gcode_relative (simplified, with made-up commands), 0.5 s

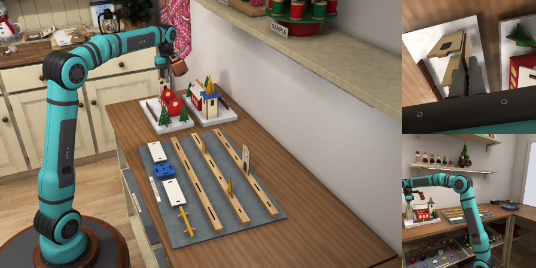R 762 226 133, 0 -1 -100, 96 -27 0, 3. Base. Camera -140 -1181 893, 51 66 -54, 78 -62 -2

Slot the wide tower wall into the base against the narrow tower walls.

G91 G1 X-1.3 Y0.2 Z-11.3 A0.0 B0.0 C0.0 S0.3
